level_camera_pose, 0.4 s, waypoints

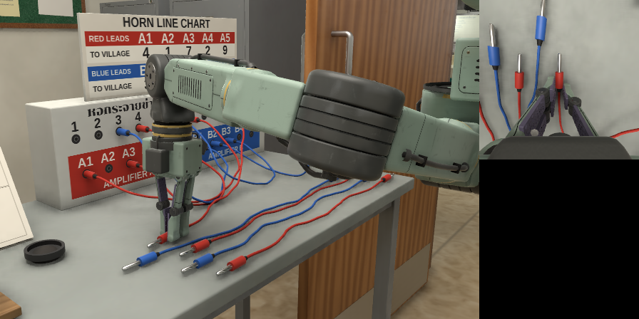R -113 304 743, -3 100 -5, -86 0 51, 12. Base. Camera 324, 0 25 97, 100 1 0
R472576436497600495414500551012 B500500500

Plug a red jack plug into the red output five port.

R472548453492600502442494582000
